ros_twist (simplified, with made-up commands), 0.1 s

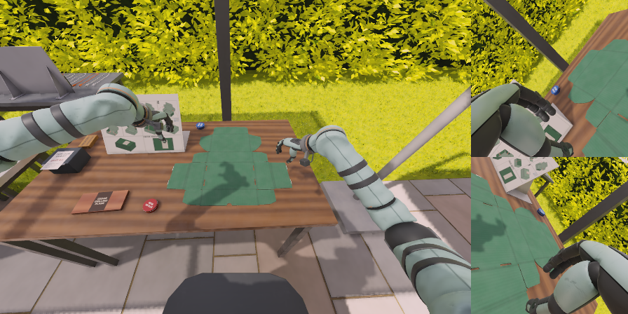R 551 -192 167, 13 9 -99, 82 54 16, 41, tips 13 12 105, 18 65 106, 4 66 105. L 550 238 277, 9 -1 -100, -99 12 -9, 41, tips 13 -12 105, 18 -65 106, 4 -66 105. Base. Head 0 42. Camera 117 0 620, 69 0 -73, 0 -100 0

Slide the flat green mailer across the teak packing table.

right_twist: {linear: {x: 0.123, y: 0.015, z: -0.096}, angular: {x: 0.04, y: -0.11, z: -0.18}}
right_gripper: {position: 0.030}
right_thumb: {thumb_x: 0.000, thumb_y: -0.016, thumb_z: -0.009}
right_index: {index_x: 0.000, index_y: 0.026, index_z: -0.009}
right_middle: {middle_x: 0.000, middle_y: 0.054, middle_z: -0.010}
left_twist: {linear: {x: 0.117, y: -0.004, z: -0.190}, angular: {x: 0.00, y: -0.14, z: -0.20}}
left_gripper: {position: 0.027}
left_thumb: {thumb_x: 0.000, thumb_y: 0.000, thumb_z: 0.000}
left_index: {index_x: 0.000, index_y: 0.000, index_z: 0.000}
left_middle: {middle_x: 0.000, middle_y: -0.024, middle_z: 0.000}
cmd_vel: {linear: {x: 0.000, y: 0.000}, angular: {z: 0.00}}
head: {pan: 0.00, tilt: 0.00}
